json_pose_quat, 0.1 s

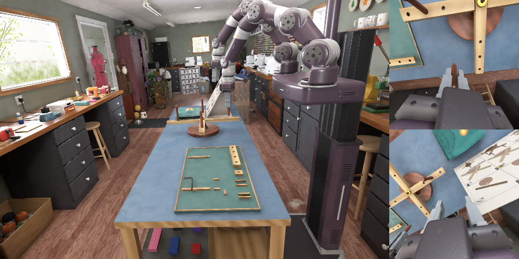R 430 -441 290, 12 -5 -99, -34 -94 0, 51. L 373 -129 190, 2 0 -100, -30 -95 0, 15. Base. Camera 466 1061 484, 8 -94 -34, -100 -6 -7
{"right": {"position": [0.430, -0.441, 0.290], "rotation": [0.014, 0.983, -0.172, 0.064], "gripper": 0.051}, "left": {"position": [0.373, -0.129, 0.190], "rotation": [0.000, 0.988, -0.154, 0.011], "gripper": 0.015}, "base": [0.000, 0.000, 0.000]}

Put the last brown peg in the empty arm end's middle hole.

{"right": {"position": [0.430, -0.442, 0.289], "rotation": [0.013, 0.983, -0.171, 0.064]}, "left": {"position": [0.371, -0.190, 0.182], "rotation": [0.006, 0.984, -0.180, 0.011], "gripper": 0.000}}
